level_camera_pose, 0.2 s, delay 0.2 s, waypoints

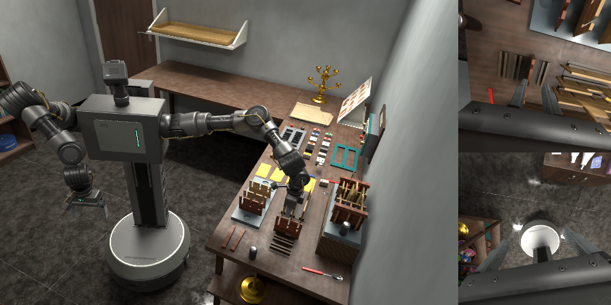R -495 902 784, 0 100 0, -100 0 4, 110. L 313 924 866, 0 100 1, 40 -1 92, 30. Base. Camera 1063, 3 58 81, 100 -6 0
R376725446500600500400500504110 L578731467500600501540499592030 B500500500

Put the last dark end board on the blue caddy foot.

L580731463501600501540498592030
